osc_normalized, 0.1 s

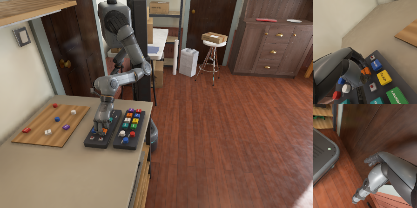R 28 -368 568, -25 1 -97, 97 0 -25, 96, tips 17 -13 122, 29 106 123, 6 107 125, -18 107 121. L 269 637 853, 3 3 -100, -50 -86 -4, 21, tips 16 -29 123, 25 -67 124, 6 -67 124, -14 -42 57. Base. Camera 271 1337 1468, -30 -76 -58, -93 36 1

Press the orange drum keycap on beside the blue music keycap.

[0.000, 0.000, 0.000, 0.000, 0.000, 0.000, -1.00, 0.000, 0.000, 0.000, 0.000, 0.000, 0.000, 0.000, 0.000, 0.000, 0.000, 0.000, 0.000, 0.007, -0.005, 0.046, 0.002, -0.001, -0.007, 0.53, 0.001, 0.006, 0.001, 0.000, 0.000, 0.000, 0.000, 0.000, 0.000, 0.000, 0.000, 0.000, 0.000, 0.000, 0.000]
